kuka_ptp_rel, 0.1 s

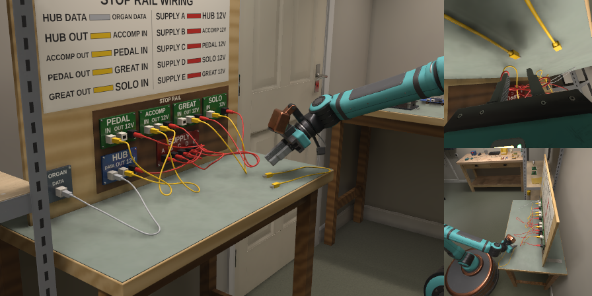R joints 53 -11 124 56 51 -88, 505 -347 918, 76 6 -64, -8 100 0, 37. Base. Camera 869 1135 1374, -13 -95 -27, -99 14 1

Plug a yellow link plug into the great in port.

PTP_REL {A1 0.21, A2 0.34, A3 -0.06, A4 0.18, A5 0.78, A6 -1.04}
